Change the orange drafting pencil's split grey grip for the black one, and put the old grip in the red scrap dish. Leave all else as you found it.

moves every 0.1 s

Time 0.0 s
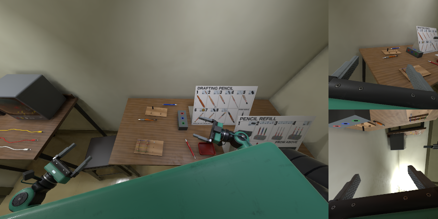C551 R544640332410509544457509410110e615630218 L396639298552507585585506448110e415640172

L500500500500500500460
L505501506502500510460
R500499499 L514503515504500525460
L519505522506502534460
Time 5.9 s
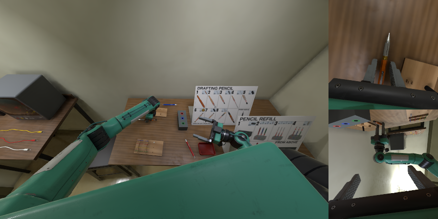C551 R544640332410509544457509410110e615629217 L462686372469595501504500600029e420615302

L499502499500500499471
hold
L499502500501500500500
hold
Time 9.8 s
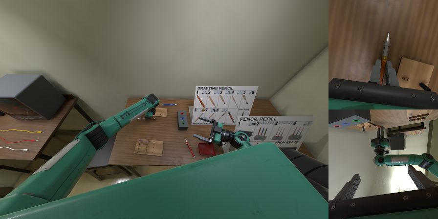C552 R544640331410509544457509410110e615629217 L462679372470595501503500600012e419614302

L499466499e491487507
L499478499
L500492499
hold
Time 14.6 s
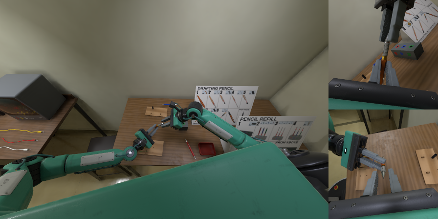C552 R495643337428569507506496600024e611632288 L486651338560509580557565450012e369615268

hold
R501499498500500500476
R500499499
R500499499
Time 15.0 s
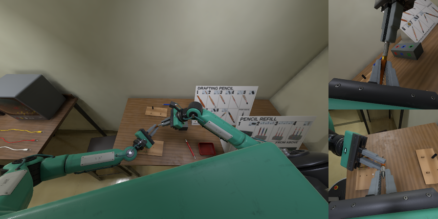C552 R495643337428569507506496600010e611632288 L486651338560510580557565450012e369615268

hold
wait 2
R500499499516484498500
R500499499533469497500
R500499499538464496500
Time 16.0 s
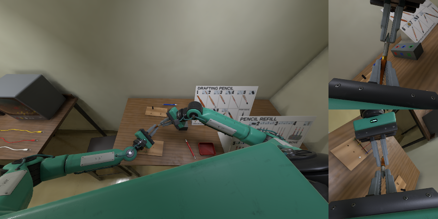C552 R495643337428569507440433543010e618621297 L486652338560509580557565450012e369615268

R500499499539463496500
R500500499539464496500
R500499498538464496500
R500499498538464496500
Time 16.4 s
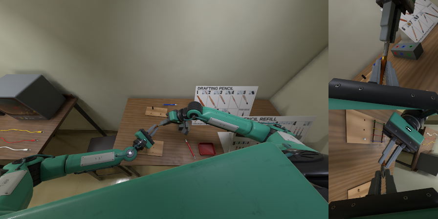C552 R495643337428569507433434465010e621613302 L486652338560509580557565450012e369615268

R500499499538464496500
R500500499538464496500
R500500499539463496500
R500499498538463496500
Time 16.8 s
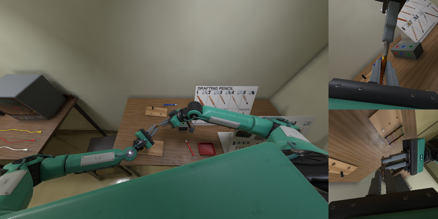C552 R495643337428569508468476408010e623607306 L486652338560509580557565450012e369615268

R500499498538464496500e503484511
R500500499538464497500
R500500499538464496500
R500499499539463496500
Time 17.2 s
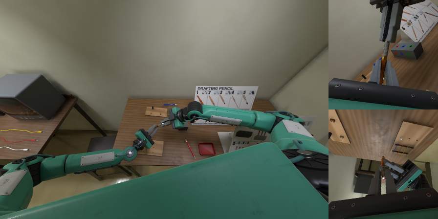C552 R495643337428569507521532408010e624601310 L486652338560510580557565450012e369615268

R500499499539463496500
R500500498538464496500
R500499498538464497500
R500499499538464497500e500484510
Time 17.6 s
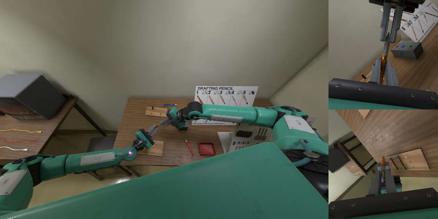C552 R495643337428569507559566454010e625595313 L486652338560510580557565450012e369615268

R500499499538464496500
R500499499538464496500
R500499498538463496500
R500499498539463496500
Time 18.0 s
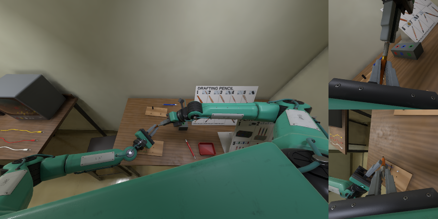C552 R495642337428569507565563541010e624589317 L486652338560510580557565450012e369615268

R500499498539464497500
R500499498538463497500
R499499499536465496500
R499499499528473497500e497486509
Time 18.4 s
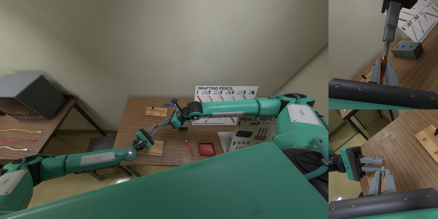C552 R495642337428569507534526590010e624583320 L486651338560510580557565450012e369615268

R499499498519481498500e495478513
R499499498516485499500e490464520
R499499498515486499500e487458522
R500499498515485498500e483458521
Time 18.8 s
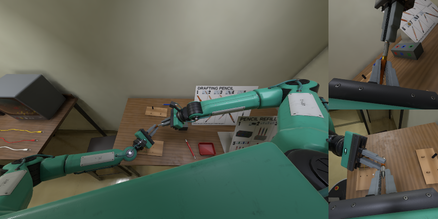C552 R495642337428569508504493600010e621570327 L485651338560509580557565450012e369615268

R500500497522479497500
R500500497529472497500
R500500497527474497500
R500500498519481497514
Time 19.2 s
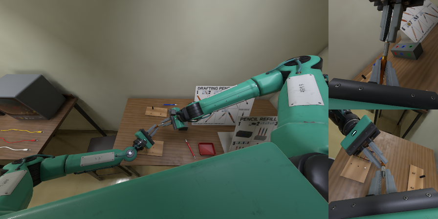C552 R495642337428569508469458585010e613554334 L486652337560509580557565450012e369615268

R500500498510489498510
hold
R499499499489511501500
R499499499473527503500
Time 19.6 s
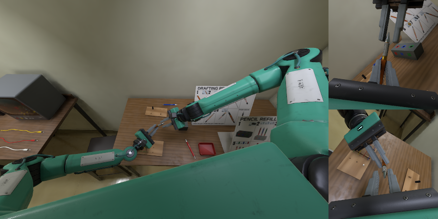C552 R495643337428569507466456583020e611551335 L486652338559509580557565450012e369615268

R500499499464534504500
R500499499462536504500
R500499499462536503500e509518493
R500499499462536503500
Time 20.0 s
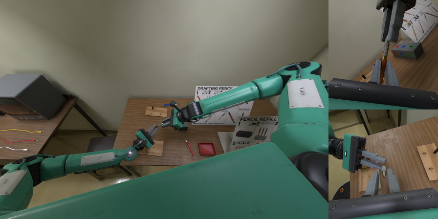C552 R495643337428569507519509598020e616560332 L486652338560510580557565450012e369615268

R499499499462536504500
R500499499463536504500
R500499499463536504500e508522490
R500499499462536504500
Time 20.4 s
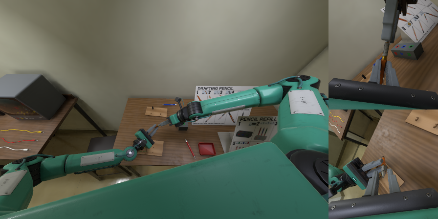C552 R495642337428569507561558554020e621570327 L486652338560510580557565450012e369615268

R499499499462536504500
R499500499462536503500
R500499499462536503500
R500499499462537504500e503515492
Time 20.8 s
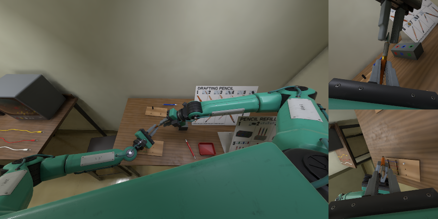C552 R495642337428569507567571477020e623579322 L486651338560509580557565450012e369615268

R499499499463537504500
R499499499463536504500
R499499498462536504500
R500499499462537503500e501513494
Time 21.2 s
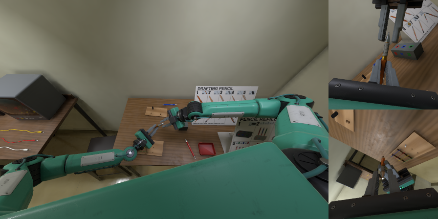C552 R495643337428569507531541414020e624586319 L486652338560509580557565450012e369615268

R500499499462537503500
R499499499462536504500
R499500498462536504500
R500500499462537504500
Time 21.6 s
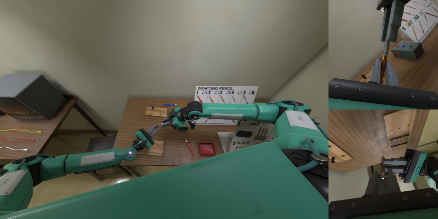C552 R495642337428569507477486404020e625592315 L486652338560509580557565450012e369615268

R500499499462537504500e500511494
R500499499463536504500
R500499499463536503500
R499499499462536503500
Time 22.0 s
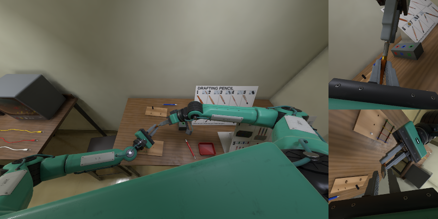C552 R495642337428569508437439452020e625597312 L486651338560509580557565450012e369615268

R499499499462536504500
R500500499462537504500e498512493
R500500499462537503500
R499499499462536504500
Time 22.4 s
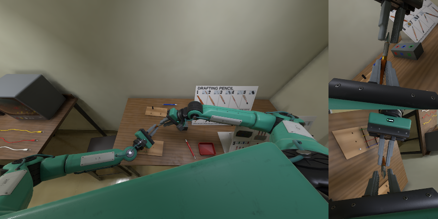C552 R495642337428569508435430530020e624603308 L486651338560509580557565450012e369615268

R499499498462536504500
R500499499462536504500e496513492
R500499499462536503500
R500499499462536503500
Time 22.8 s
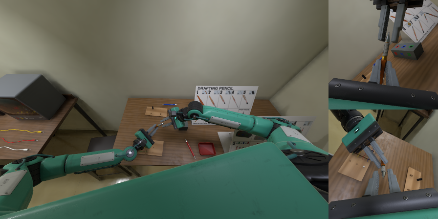C552 R495642337428569507467457584020e623609304 L486651338560509580557565450012e369615268

R499499499470530503500
R499499499480520502500e497507496
R500499499489510501500
R500499499
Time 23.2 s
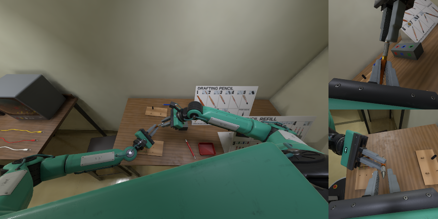C552 R495642337428569507505495600020e621613302 L486652338560509580557565450012e369615268

hold
R500499499501500500480
R500499499
R500499499500500500500
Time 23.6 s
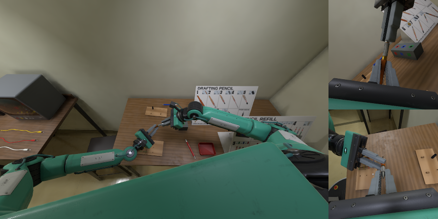C552 R495642337428569508506495600010e622613302 L486652338560509580557565450012e369615268

hold
hold
hold
R500499498516484498500
R500499498532469497500
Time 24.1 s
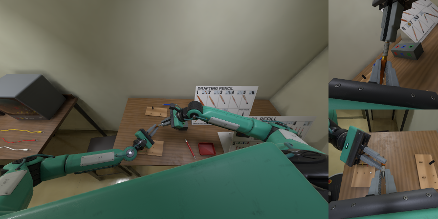C552 R495642337428569507489479597010e622612303 L486652338560509580557565450012e369615268

R500500499538464496500
R500500499538464496500e503485511
R500499498538464496500
R500499498538464496500
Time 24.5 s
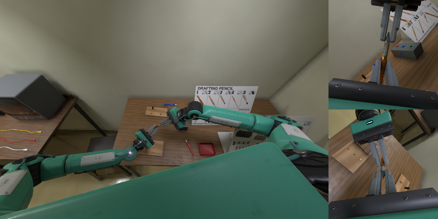C552 R495642337428569507444436552010e623606307 L486652338560509580557565450012e369615268

R500499498539463496500
R500500499539463496500e502485511
R500500499538464497500
R500499499538464496500
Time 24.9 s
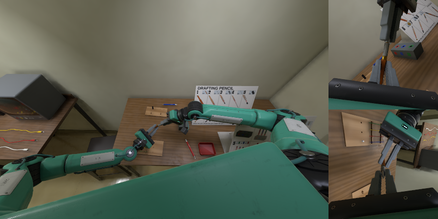C552 R495642337428569507432431475010e625599310 L486651338560510580557565450012e369615268

R500499498538464496500
R499499498538464496500e500486509
R500500498538464496500
R500500499538463496500
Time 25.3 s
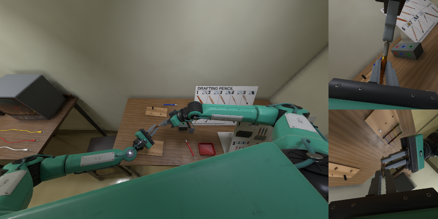C552 R495643337428569507461469413010e625594314 L486652338560510580557565450012e369615268

R500500499538463497500
R500499499539463497500e499486509
R500499498539464496500
R499499498538464496500
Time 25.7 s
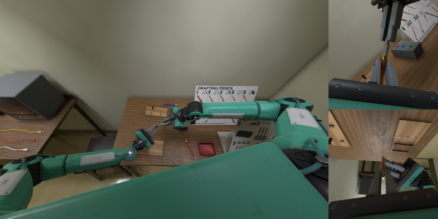C552 R495642337428569508515526405010e625588317 L486651338560510580557565450012e369615268

R499499498537464496500
R500500498538464496500e498484509
R500500498539463496500
R500499499538463496500
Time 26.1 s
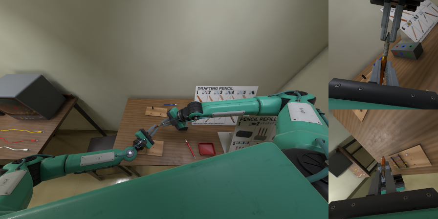C552 R495642337428569508555563446010e624582321 L486652338560510580556565450012e369615268

R499499499538463496500
R499500498538464496500e496483510
R500500498538464497500
R500500498538463496500
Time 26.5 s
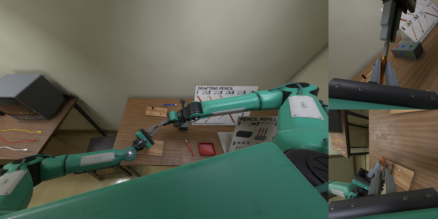C552 R495642337428569508567567532010e622575324 L486652338560510580557565450012e369615268

R500499498538463496500
R499499498538464496500e490476513
R499500498538464496500
R499500498538463496500
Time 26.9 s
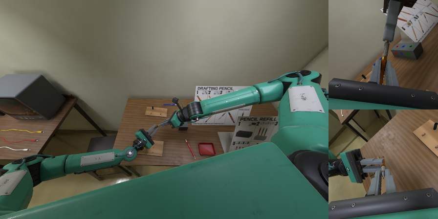C552 R495642337428569508535526590010e619565329 L486652337560510580557565450012e369615268

R500500498538463496500
R500500498538464496500
R500500498538464496500
R500500498536465496500
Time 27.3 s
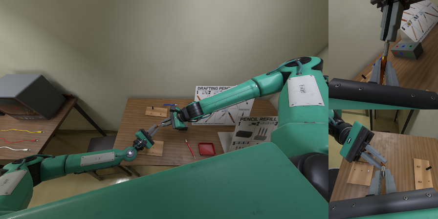C552 R495642337428569508481469593010e614556333 L486652337560510580557565450012e369615268

R500500498527474497500
R499500498517483498514
R500500498508492499510
hold
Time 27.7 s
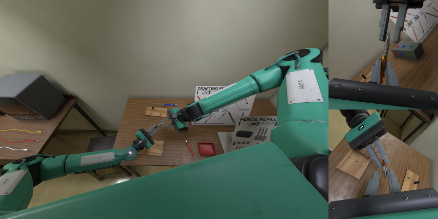C552 R495643337428569507461451578020e611551335 L486652338559509580557565450012e369615268

hold
R499499499497503500500
R499499499484515501500
R499499499470529503500
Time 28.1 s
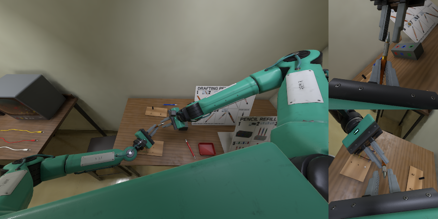C552 R495643337428569507469459586020e611552335 L486652338559509580557565450012e369615268

R500499499463535503500
R501499499462537503500
R500498499463536504500e510522491
R500499498462536504500
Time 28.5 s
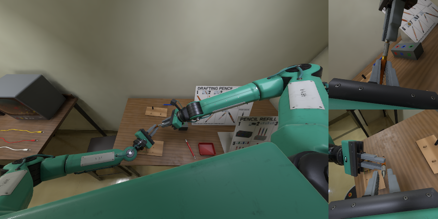C552 R495642337428569507529520593020e617561331 L486652338560509580557565450012e369615268

R499499499462536504500
R500500499463536503500
R500499499462537503500
R500499499462536504500e506519491
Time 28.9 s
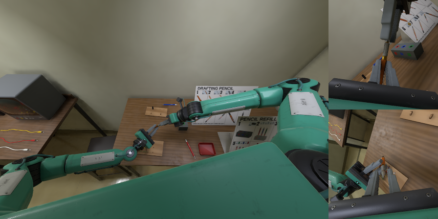C552 R495642337429570507566564540020e621571326 L486652338560510580557565450012e369615268

R499499499462536504500
R499499499462537504500
R500500499463536504500e504518491
R500500499463536504500
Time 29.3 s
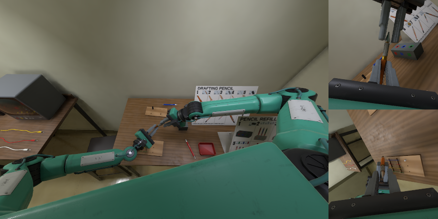C552 R495642337428569507562569462020e623579322 L486652338560509580557565450012e369615268

R499499499462537504500
R499499498462537504500e501513494
R500499499462536504500
R500499499462536504500
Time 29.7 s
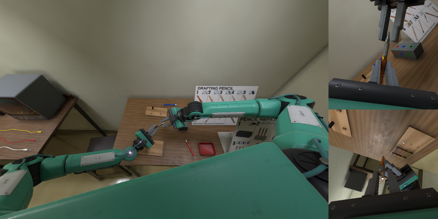C552 R495642337428569507520531407020e625585319 L486651338560509580557565450012e369615268

R500499499462536503500
R499499499462536503500
R499499499462537504500
R499499499463537504500e500513493
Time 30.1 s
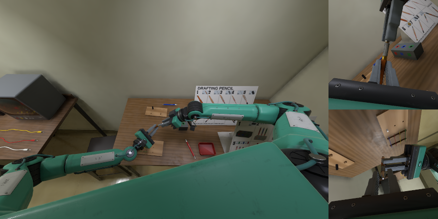C552 R495642337428569507466475409020e625592315 L486651338560509580557565450012e369615268

R500499499462536504500
R500499499462536504500
R500500498462536503500
R499499499462536503500e498512494
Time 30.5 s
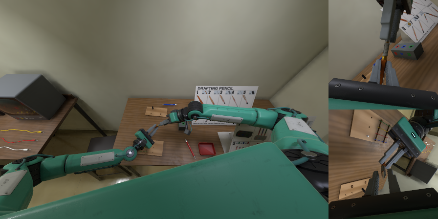C552 R495642337428569507433434467020e625598311 L486652338560509580557565450012e369615268

R499499499462537503500
R500499499463537504500
R500500499462536504500e498512493
R500499499462536504500
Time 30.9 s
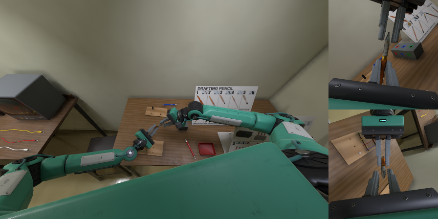C552 R495642337428569507440433544020e624603308 L486652338560509580557565450012e369615268

R499499499462536503500
R499499499462536503500
R500499499462537504500e496513493
R500499499464535504500
